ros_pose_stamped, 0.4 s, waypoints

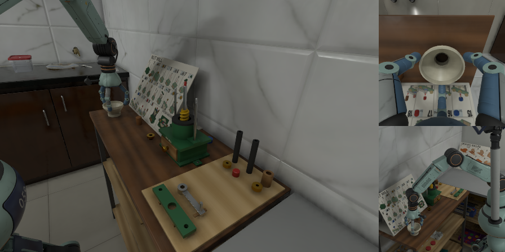R 386 420 61, 0 0 -100, 50 87 0, 93, tips 0 -55 147, 47 27 147, -47 28 147. Base. Camera 196 -485 394, 51 73 -45, 83 -55 4
pose: {position: {x: 0.3856, y: 0.4196, z: 0.0611}, orientation: {x: -0.258, y: -0.966, z: -0.001, w: 0.002}}
gripper: {position: 0.0930}
thumb: {thumb_x: 0.0000, thumb_y: -0.0545, thumb_z: 0.1468}
index: {index_x: 0.0471, index_y: 0.0273, index_z: 0.1467}
middle: {middle_x: -0.0471, middle_y: 0.0276, middle_z: 0.1465}
base: {forward: 0.0000, left: 0.0000, turn_left: 0.000}

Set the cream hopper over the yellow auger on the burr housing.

pose: {position: {x: 0.3856, y: 0.4196, z: 0.0614}, orientation: {x: -0.258, y: -0.966, z: -0.001, w: 0.002}}
gripper: {position: 0.0725}
thumb: {thumb_x: 0.0000, thumb_y: -0.0467, thumb_z: 0.1463}
index: {index_x: 0.0339, index_y: 0.0197, index_z: 0.1457}
middle: {middle_x: -0.0343, middle_y: 0.0197, middle_z: 0.1456}
